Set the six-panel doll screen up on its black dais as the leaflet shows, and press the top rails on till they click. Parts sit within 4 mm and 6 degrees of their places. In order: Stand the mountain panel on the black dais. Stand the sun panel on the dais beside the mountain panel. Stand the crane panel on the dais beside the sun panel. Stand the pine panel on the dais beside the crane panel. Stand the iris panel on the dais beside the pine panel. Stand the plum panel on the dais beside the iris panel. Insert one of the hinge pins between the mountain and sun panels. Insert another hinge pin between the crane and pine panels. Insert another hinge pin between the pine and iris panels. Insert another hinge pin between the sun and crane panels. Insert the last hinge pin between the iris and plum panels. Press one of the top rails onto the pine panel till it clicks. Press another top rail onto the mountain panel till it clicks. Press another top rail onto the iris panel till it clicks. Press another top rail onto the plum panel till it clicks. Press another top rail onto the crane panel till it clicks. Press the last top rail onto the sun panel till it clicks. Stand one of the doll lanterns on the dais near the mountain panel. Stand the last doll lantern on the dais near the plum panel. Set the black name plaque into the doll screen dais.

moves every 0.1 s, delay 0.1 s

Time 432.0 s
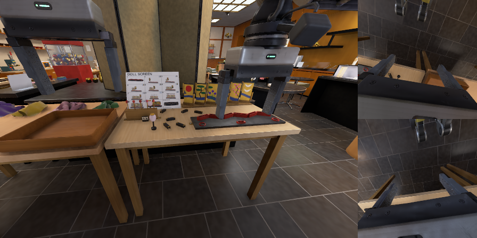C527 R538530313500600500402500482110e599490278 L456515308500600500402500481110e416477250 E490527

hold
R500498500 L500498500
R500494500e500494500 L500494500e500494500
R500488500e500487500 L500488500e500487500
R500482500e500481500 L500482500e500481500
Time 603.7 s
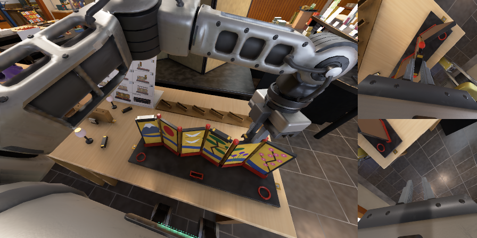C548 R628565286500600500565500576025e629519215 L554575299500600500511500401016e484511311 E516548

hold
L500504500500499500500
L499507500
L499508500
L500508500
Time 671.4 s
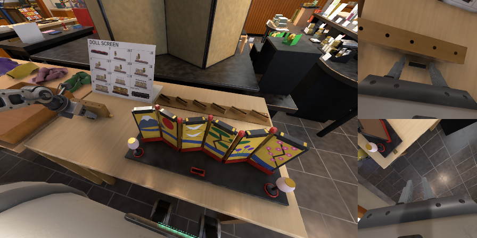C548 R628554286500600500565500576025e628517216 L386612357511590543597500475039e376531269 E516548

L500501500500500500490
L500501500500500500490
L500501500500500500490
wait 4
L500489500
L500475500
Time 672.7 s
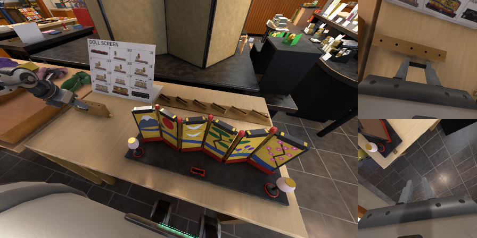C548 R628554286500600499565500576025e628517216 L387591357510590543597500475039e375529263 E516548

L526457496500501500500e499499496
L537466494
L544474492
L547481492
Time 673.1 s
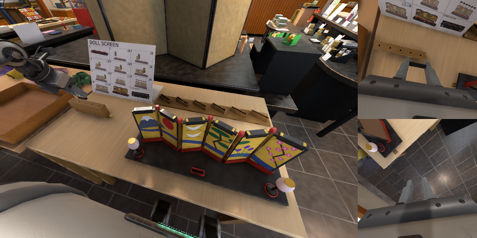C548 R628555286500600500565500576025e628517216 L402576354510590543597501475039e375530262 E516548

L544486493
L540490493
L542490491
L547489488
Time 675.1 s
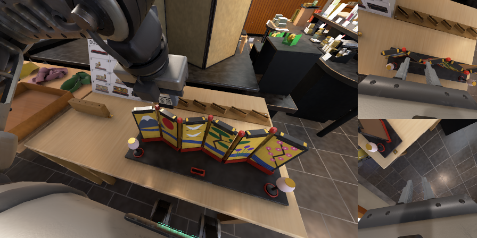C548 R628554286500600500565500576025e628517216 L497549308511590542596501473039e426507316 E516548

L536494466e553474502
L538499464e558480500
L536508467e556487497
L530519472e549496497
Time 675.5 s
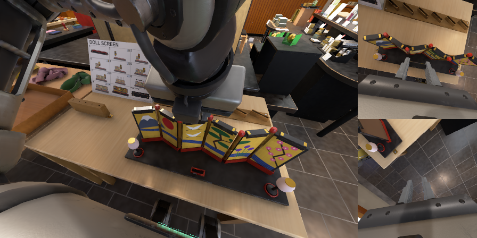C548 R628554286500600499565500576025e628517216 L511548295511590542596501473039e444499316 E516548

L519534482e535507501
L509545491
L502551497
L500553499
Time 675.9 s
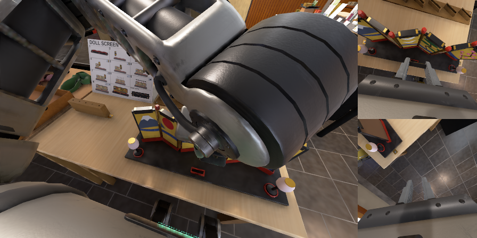C548 R628554286500600500565500576025e628517216 L518567288511590542596500473039e463504317 E516548

L500553500
L500553500
L500552500e511537506
L500548500
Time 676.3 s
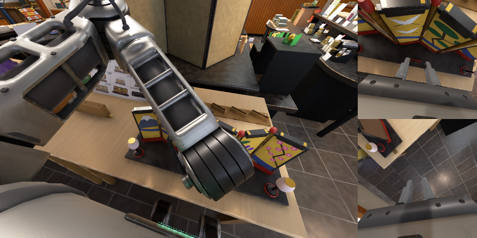C548 R628554286500600500565500576025e628517216 L518591288511590542596500473039e469518319 E516548

L500537499
L500524499
L500513500
L500506500
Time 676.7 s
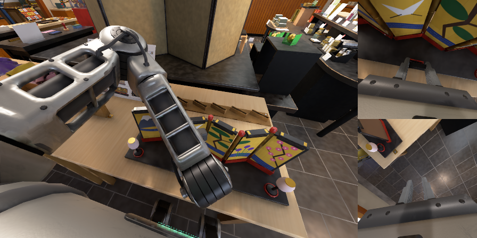C548 R628554286500600500565500576025e628517216 L518602288512590542596500473039e472527319 E516548

hold
hold
hold
L500504501
L500508502
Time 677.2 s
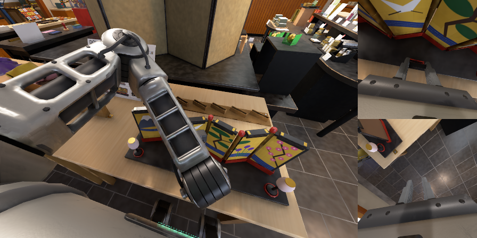C548 R628554286500600500565500576025e628517216 L518604288512590542596500473039e472527319 E516548

L500509501
L500508500
L500509500
L500509500
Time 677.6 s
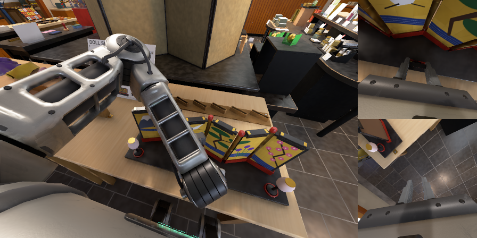C548 R628554286500600500565500576025e628517216 L518608288512590542596500473039e473530319 E516548

L500506500500501499500
hold
L500501500500500500500
hold
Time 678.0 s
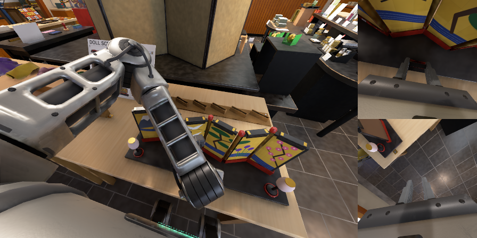C548 R628554286500600500565500576025e628517216 L518609288512590542596500472039e473531319 E516548

L500500500
hold
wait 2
L500500500500500500515
hold
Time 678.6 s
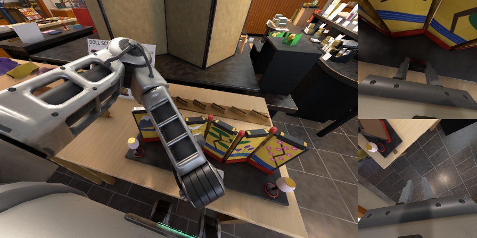C548 R628554286500600500565500576025e628517216 L518609288512590542596500473053e473531319 E516548

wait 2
L500499500
L500491500
L500479500
L500466500499500500500
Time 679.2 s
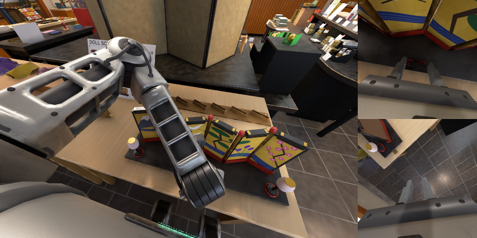C548 R628554286500600500565500576025e628517216 L518607288512590542596500473054e472530319 E516548

L500456500497500501503
L500450500496500501500e484468500
L500448500496500501500
L496449502496500502500
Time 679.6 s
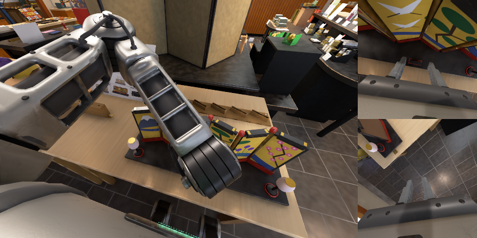C548 R628554286500600500565500576025e628517216 L518586288512592538596499473057e465515320 E516548

L490451507496500502500
L481459517495500502500
L472469526495500502500
L468479529495499501500
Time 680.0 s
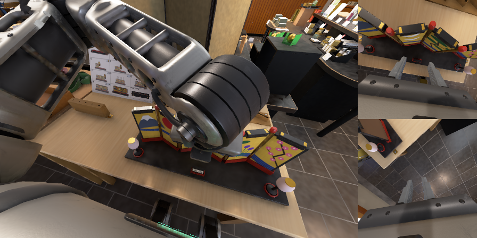C547 R628554286500600500565500576025e628517216 L513568292510594533596500472057e453509320 E516548

L468487529496499501503
L469493528496500502500
L469495527496500502500
L465495528496500502500
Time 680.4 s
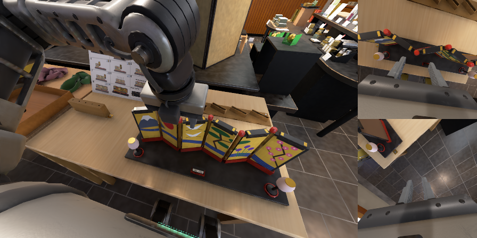C548 R628554286500600500565500576025e628517216 L498561305508596525596500473060e424513317 E516548

L460495529495500502500
L458494530495500502500e454510478
L456494529495500502503e460509476
L455494527495500502500e463509475
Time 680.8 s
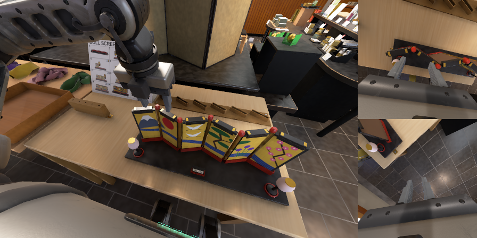C548 R628554286500600500565500576025e628517216 L481559318505598518596500473060e404518308 E516548

L455494526495500502500
L454494525495500502500
L453494523495500502500
L452494522496500502500
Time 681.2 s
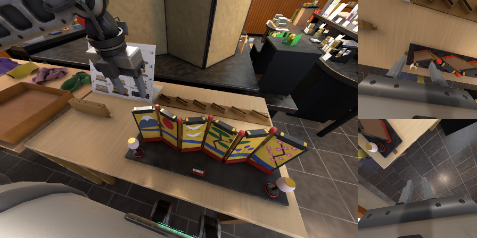C548 R628554286500600500565500576025e628517216 L460556329503599510596500473063e393521298 E516548

L452494521496500502500
L451493520496500502500
L451493519496500502503
L454495517497500501500
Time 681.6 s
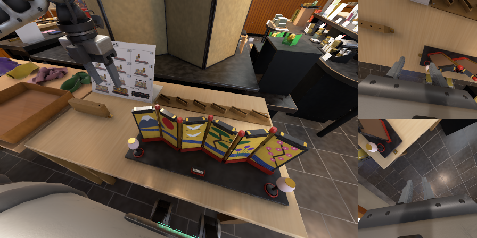C548 R628554286500600500565500576025e628517216 L442554337501600504596500473063e388523292 E516548

L458496515498500501500
L468501511
L480506507
L490507503500500501500
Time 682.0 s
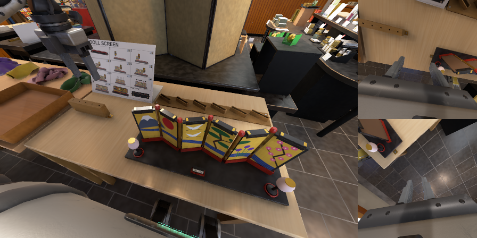C548 R628554286500600500565500576025e628517216 L423553344500600500596500473066e385525288 E516548

L497505501
hold
hold
hold
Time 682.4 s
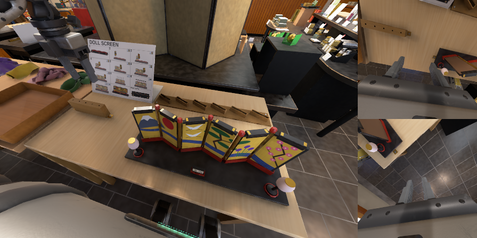C548 R628554286500600500565500576025e628517216 L421555344500600500596500473066e385525288 E516548

hold
hold
L500500500
hold
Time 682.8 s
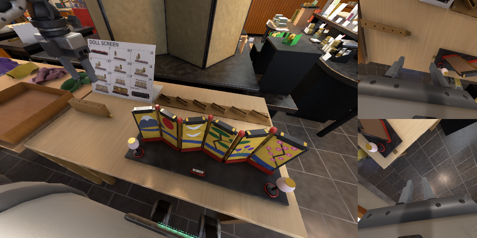C548 R628554286500600500565500576025e628517216 L421555344500600500596500473066e385525288 E516548

hold
hold
hold
hold
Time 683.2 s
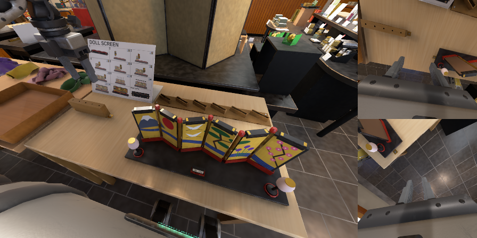C548 R628554286500600500565500576025e628517216 L421555344500600500596500473066e385525288 E516548

done
